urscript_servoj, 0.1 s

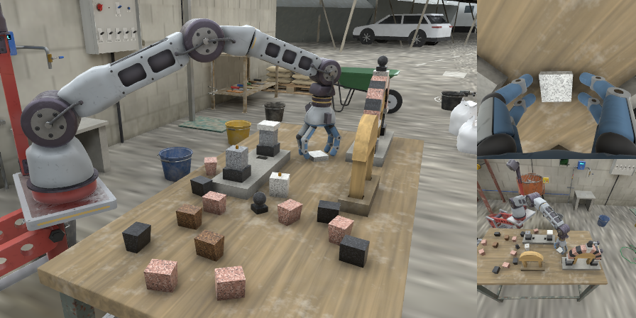R joints 17 59 51 0 70 -2, 1018 -225 23, -1 0 -100, 96 -26 -1, 73, tips 18 -45 147, 18 45 147, -18 45 147, -18 -45 146. Torso joints 346. Base. Camera 174 -1028 423, 52 78 -35, 83 -56 0
servoj([0.3047, 1.0352, 0.8923, 0.0006, 1.2218, -0.0374])
rq_move(107)
set_thumb([0.018, -0.045, 0.147])
set_index([0.018, 0.045, 0.147])
set_middle([-0.018, 0.045, 0.147])
set_ring([-0.018, -0.045, 0.146])
set_torso([0.346])
set_base([0.000, 0.000, 0.0000])

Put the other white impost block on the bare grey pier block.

servoj([0.3048, 1.0411, 0.8991, 0.0007, 1.2084, -0.0372])
rq_move(106)
set_ring([-0.018, -0.046, 0.146])
set_base([0.000, 0.000, 0.0001])
